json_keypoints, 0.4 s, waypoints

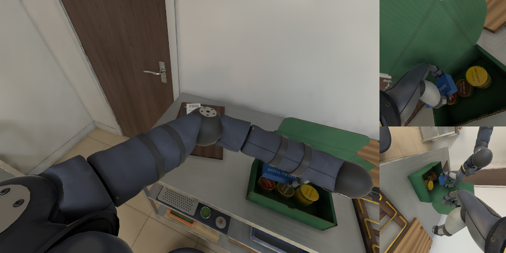R 486 -412 192, 66 10 -74, -15 99 0, 68, tips 15 5 124, 21 88 125, 4 88 125, -12 89 122, -28 91 109. L 494 -166 111, -1 17 -98, -100 -6 0, 44, tips 15 -17 124, 23 -76 125, 6 -76 125, -10 -43 56, -22 -42 51. Base. Head 26 46. Camera 123 35 608, 63 30 -72, 43 -90 0
{"right": {"points": [406.5, -424.6, 280.9, 492.4, -455.7, 191.6, 479.2, -368.9, 191.8], "thumb": [15.1, 5.3, 124.5], "index": [21.0, 88.0, 125.4], "middle": [4.1, 88.3, 125.4], "ring": [-12.4, 88.9, 121.7], "little": [-27.8, 90.7, 108.7]}, "left": {"points": [495.9, -186.5, 229.5, 462.5, -167.8, 111.4, 526.3, -163.8, 111.3], "thumb": [14.9, -17.4, 124.2], "index": [23.3, -76.4, 125.2], "middle": [6.1, -76.4, 125.2], "ring": [-9.7, -42.6, 55.9], "little": [-21.8, -41.8, 50.9]}, "base": [0.0, 0.0, 0.000], "head": [0.446, 0.799]}

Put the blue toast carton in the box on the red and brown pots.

{"right": {"points": [395.9, -433.9, 281.6, 481.0, -467.4, 192.3, 470.0, -380.0, 192.5], "thumb": [15.1, 5.7, 124.5], "index": [21.0, 88.2, 125.4], "middle": [4.0, 89.0, 125.3], "ring": [-12.5, 89.5, 121.7], "little": [-27.5, 90.2, 108.4]}, "left": {"points": [491.4, -197.7, 230.0, 465.9, -177.8, 111.9, 514.8, -175.9, 111.8], "thumb": [16.1, -38.8, 119.3], "index": [22.3, -65.5, 123.3], "middle": [5.8, -65.6, 122.3], "ring": [-10.1, -42.2, 56.0], "little": [-21.5, -41.8, 50.8]}, "base": [0.0, 0.0, 0.010]}
